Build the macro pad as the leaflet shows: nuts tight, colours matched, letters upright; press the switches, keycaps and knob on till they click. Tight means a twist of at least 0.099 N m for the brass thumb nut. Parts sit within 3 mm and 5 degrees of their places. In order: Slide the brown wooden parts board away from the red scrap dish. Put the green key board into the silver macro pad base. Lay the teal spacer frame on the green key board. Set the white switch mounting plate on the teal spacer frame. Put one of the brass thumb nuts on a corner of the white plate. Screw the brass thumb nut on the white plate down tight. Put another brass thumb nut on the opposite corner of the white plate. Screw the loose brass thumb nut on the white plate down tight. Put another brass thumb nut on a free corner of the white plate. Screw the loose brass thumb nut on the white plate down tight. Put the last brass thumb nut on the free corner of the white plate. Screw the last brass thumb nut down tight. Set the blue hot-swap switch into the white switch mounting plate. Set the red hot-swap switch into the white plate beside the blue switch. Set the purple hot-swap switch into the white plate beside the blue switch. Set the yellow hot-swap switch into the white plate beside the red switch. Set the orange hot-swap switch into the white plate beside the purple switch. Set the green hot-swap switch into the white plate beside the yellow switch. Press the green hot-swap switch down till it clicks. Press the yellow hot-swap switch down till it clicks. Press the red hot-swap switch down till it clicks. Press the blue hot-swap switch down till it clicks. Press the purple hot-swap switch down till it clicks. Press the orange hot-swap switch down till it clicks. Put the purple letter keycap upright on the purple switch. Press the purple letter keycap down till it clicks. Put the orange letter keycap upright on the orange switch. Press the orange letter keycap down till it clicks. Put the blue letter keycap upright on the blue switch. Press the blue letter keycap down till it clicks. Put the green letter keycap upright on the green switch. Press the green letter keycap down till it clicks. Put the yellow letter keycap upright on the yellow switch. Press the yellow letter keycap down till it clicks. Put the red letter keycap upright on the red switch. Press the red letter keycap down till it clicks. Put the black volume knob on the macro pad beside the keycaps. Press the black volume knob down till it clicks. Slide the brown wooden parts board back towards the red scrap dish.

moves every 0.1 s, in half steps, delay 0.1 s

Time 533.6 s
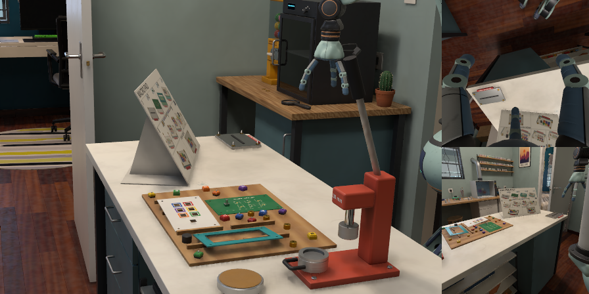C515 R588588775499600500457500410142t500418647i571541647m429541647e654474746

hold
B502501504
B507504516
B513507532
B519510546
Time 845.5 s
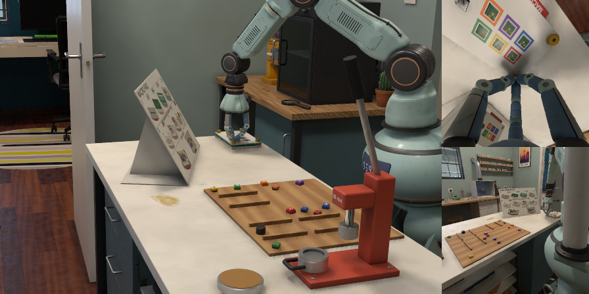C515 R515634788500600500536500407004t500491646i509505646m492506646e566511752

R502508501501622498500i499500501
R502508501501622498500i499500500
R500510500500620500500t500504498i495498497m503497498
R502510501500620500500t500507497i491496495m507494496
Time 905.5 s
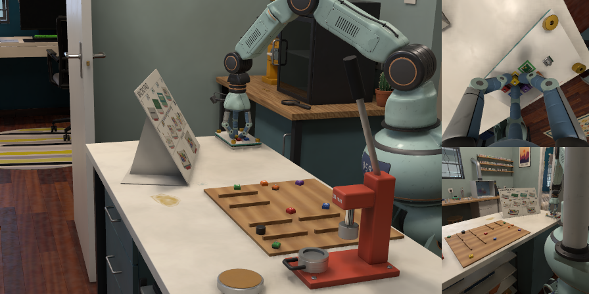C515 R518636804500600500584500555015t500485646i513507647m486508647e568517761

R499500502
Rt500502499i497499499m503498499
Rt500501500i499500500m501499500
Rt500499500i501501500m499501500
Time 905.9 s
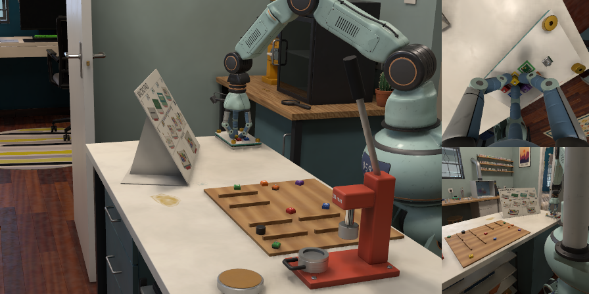C515 R517636804500600500584500555015t500484646i513508647m486508647e568517761

Rt500497500i503501500m497502500
hold
Ri502501500
hold
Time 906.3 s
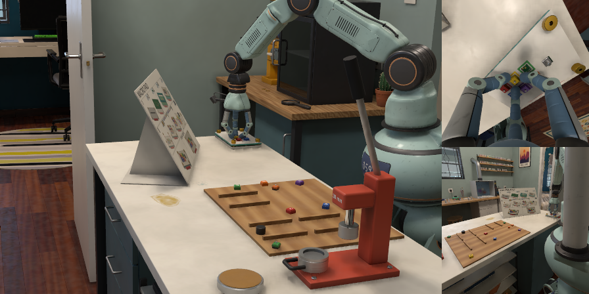C515 R517636804500600500584500555022t500481646i516509647m483510647e568517761

Ri501501500
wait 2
R500492500
R501482498t500497500i502501500m498501500
R502468489
R505460474500498500500i502501500
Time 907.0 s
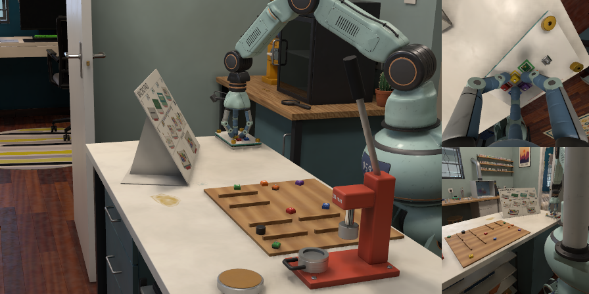C515 R518635804500600500584500555023t500481646i517510647m483510647e568516760

R510466440500494500500
R516480408500492500500
R521490390501488498500
R522496376499486497500
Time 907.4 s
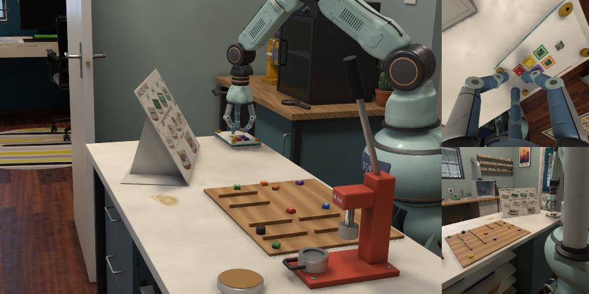C515 R520628792499600500582501558027t500478647i519511647m481511647e571506752

R524498375498484499500
R524498375498484499500
R524498375498482499500
R524498375498480499500
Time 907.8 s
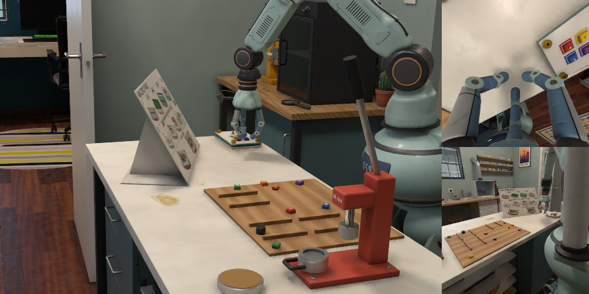C515 R525627765500600501574500567027t500478647i519511647m481511647e573497738

R522498374498480499500
R522498374498480499500
R522498376498480499500
R524498375497480501500
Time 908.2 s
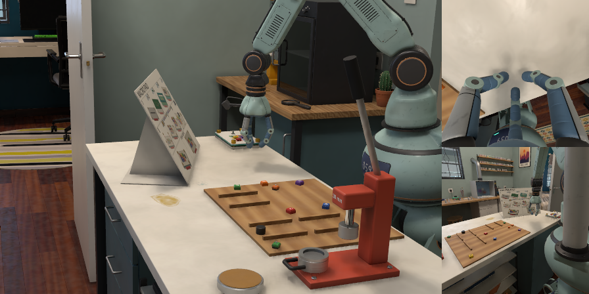C515 R530627738500600501564499577027t500478647i519511647m481511647e576491724

R522498376497482501500
R522498376498482499500
R521498378498484499500
R520498377498484499500
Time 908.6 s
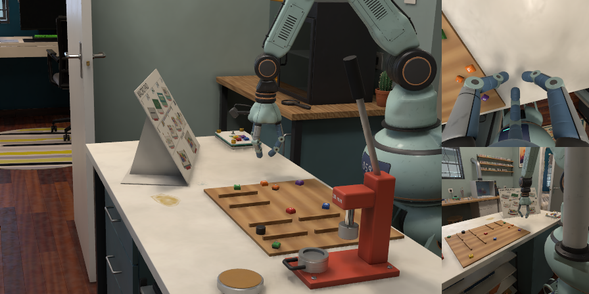C515 R535626711500600501552499586027t500478647i519511647m481511647e579488710

R520500387498486499500
R519504396497488501500
R514514416497492501500
R508526439498496499500
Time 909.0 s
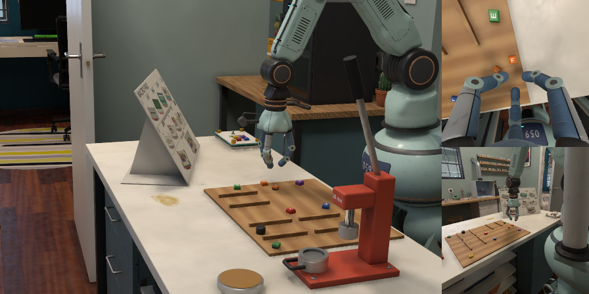C515 R540626686500600501542500591027t500478647i519511647m481511647e582488699

R504532464498498499500
R500530488
R501518498
hold
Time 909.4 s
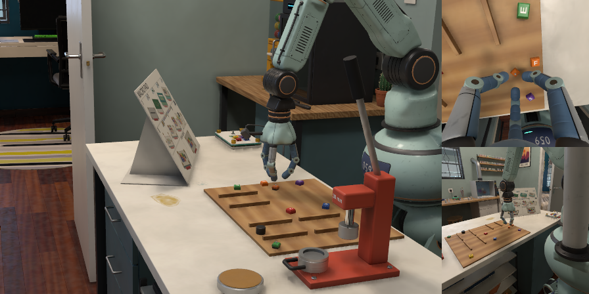C515 R541632677500600500540500592027t500478647i519511647m481511647e578493693

R500500500500498500500
hold
hold
hold
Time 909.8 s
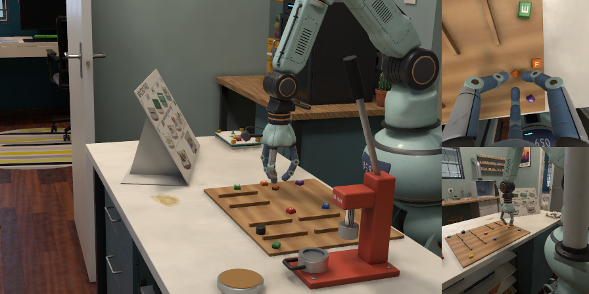C515 R541633677500600500539500592027t500478647i519511647m481511647e578493693

hold
R499510502500502500500
R499522502
R499524502500502500500
R497520501
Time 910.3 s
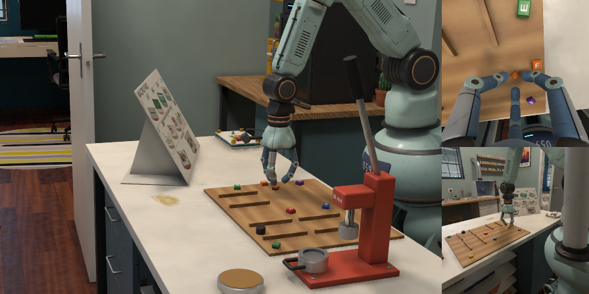C515 R541636677500600500540500592027t500478647i519511647m481511647e576495692

R500516500
R500510500
hold
R500502500
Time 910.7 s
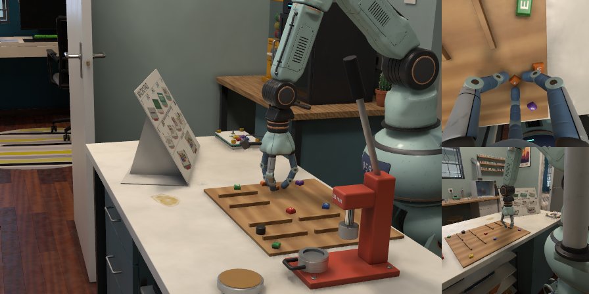C515 R540639677500600500541500591027t500478647i519511647m481511647e574497691

Rt500505500i495497500m505497500
hold
Rt500505500i495497500m505497500
Rt500505500i495497499m505497499
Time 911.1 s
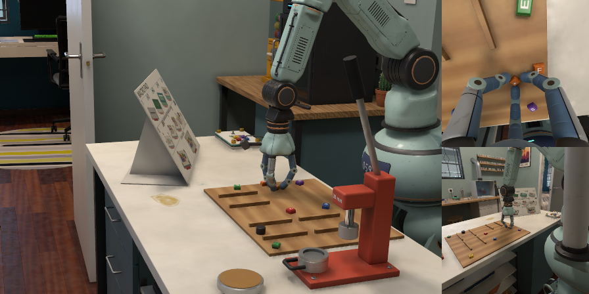C515 R540639677500600500541500591019t500483647i515509647m485509647e574497691

Rt500505500i495497499m505497499
Rt500502499i497498498m504498498
Rt500503498i495498497m505497497
hold
hold
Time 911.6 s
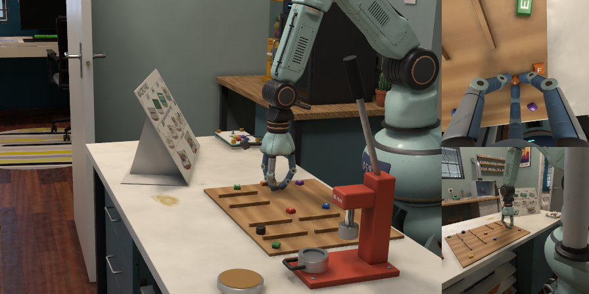C515 R541639677500600500541500591015t500484647i514507647m486508647e574497691

hold
R500494500
R500486500
R501468503
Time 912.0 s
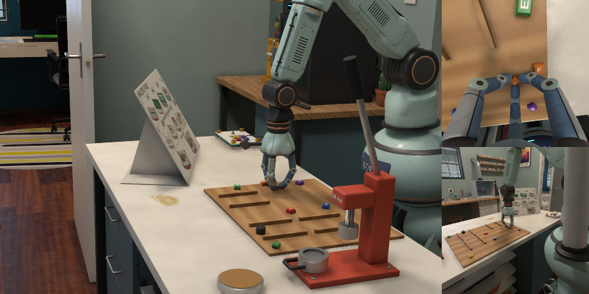C515 R540639677500600500541500591015t500484647i513508646m486508647e574497692

R499454513500502500500
R495452544500506500500
R490462579500508500500
R485476605500510500500i497498499
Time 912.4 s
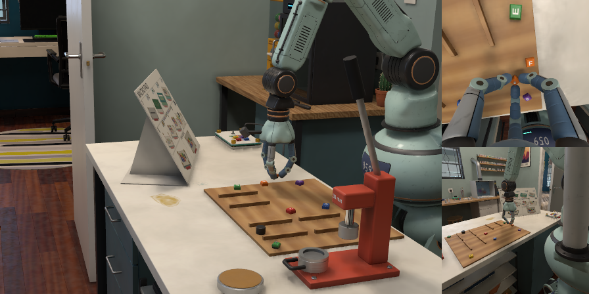C515 R540630681500600500542500591015t500484647i513508646m486508647e579491696

R484490618500512500500
R486498622501514498500
R483500622503516499500
R484500625503516499500
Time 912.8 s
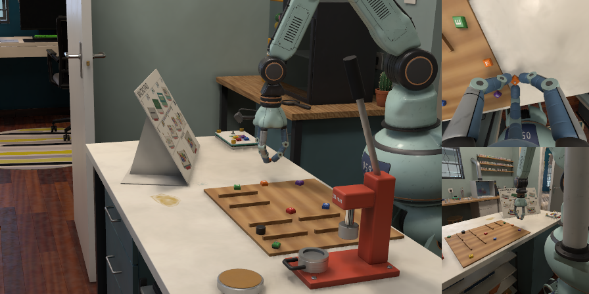C515 R537627706500600499550501586015t500484647i514507647m487508647e579488709

R484498625502518501500
R484498625502518501500
R483500622503518499500
R481500626503518499500
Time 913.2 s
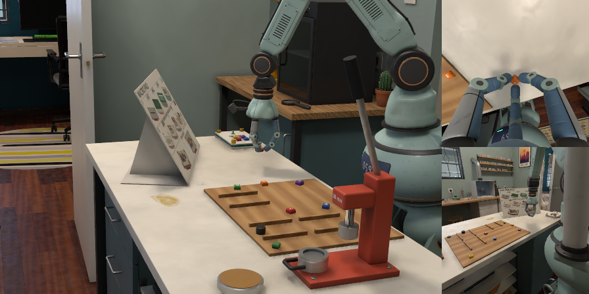C515 R533627733500600499561501579015t500484647i514507647m487508647e577490722

R483500627500520500500
R483498622502520501500
R483498622503518499500
R482498624503516499500
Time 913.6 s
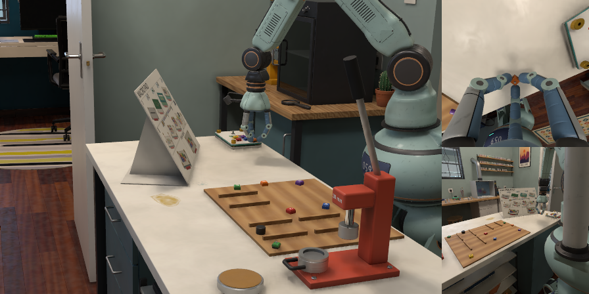C515 R529626760500600499572501570015t500484647i514507647m487508647e575494735

R483500622502516501500
R483500622502516501500
R483498622503514499500
R484500613503512499500
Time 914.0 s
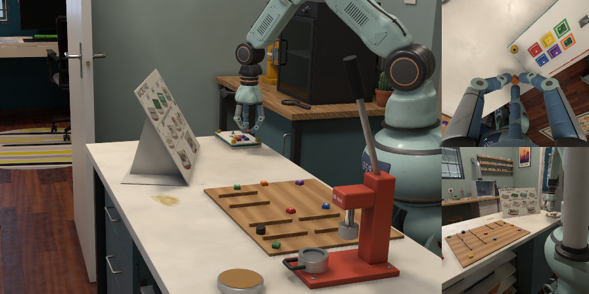C515 R526626787500600499580501560015t500484647i514507647m487508647e574501750

R486504603502510501500
R489516583502508501500
R492526557502506501500
R495530530
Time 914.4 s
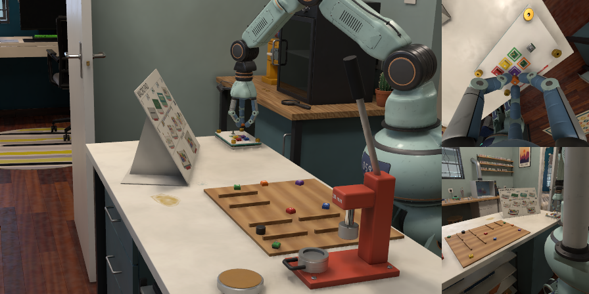C515 R523627809500600500584500554015t500484647i514507647m487508647e572511762

R498528511502502501500
R501518503
hold
hold
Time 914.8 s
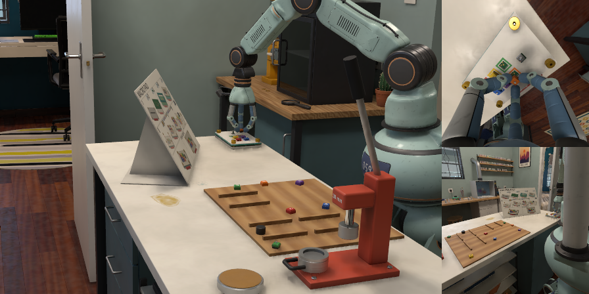C515 R522633814500600500585500552015t500484647i514507647m487508647e571516765

hold
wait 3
R498506499500502500500t500503498i495499498m504498498
R498512499500504500500
R500514500
